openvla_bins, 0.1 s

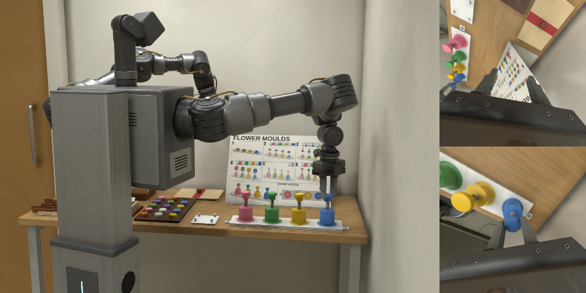R 373 166 1705, 0 99 17, 86 -9 50, 32. L -10 -67 1993, 26 95 17, -5 -17 99, 63. Base. Camera 574, -1 -99 -17

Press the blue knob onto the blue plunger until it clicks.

128 128 128 128 128 128 46 128 128 128 128 128 128 146 128 128 128
